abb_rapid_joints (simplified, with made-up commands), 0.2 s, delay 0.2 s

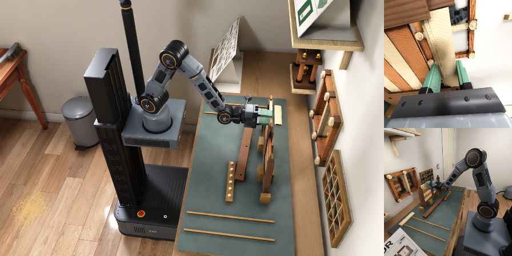R joints 18 18 124 -22 -54 -77, 599 -115 248, 100 0 0, 0 0 100, 35. Torso joints 502. Base. Camera 459 -1241 1322, -12 69 -72, 99 14 -3
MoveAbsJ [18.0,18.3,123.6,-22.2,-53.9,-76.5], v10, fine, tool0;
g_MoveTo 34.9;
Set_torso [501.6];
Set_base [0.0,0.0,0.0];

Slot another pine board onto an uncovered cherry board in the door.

MoveAbsJ [18.0,19.0,123.7,-22.0,-54.7,-76.9], v20, fine, tool0;
g_MoveTo 49.9;
